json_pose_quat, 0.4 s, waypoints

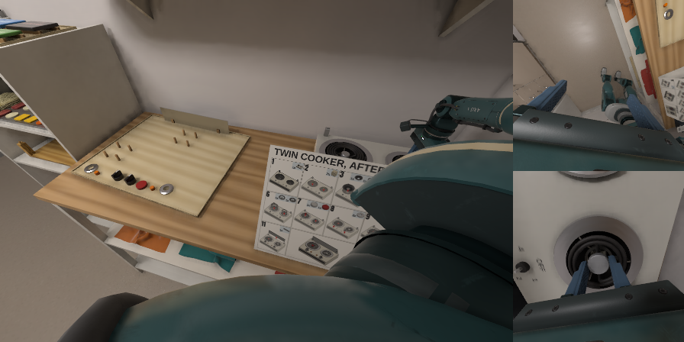R 205 -769 91, 1 0 -100, 75 -66 0, 37. L 328 295 493, 0 0 -100, 0 -100 0, 110. Base. Head -34 46. Camera 96 -46 564, 58 -39 -72, -56 -83 0
{"right": {"position": [0.205, -0.769, 0.091], "rotation": [0.001, 0.911, 0.413, 0.004], "gripper": 0.037}, "left": {"position": [0.328, 0.295, 0.493], "rotation": [0.000, -1.000, 0.000, 0.000], "gripper": 0.110}, "base": [0.000, 0.000, 0.000], "head": [-0.599, 0.797]}

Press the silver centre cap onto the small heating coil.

{"right": {"position": [0.205, -0.769, 0.093], "gripper": 0.052}, "left": {"position": [0.328, 0.296, 0.493]}}
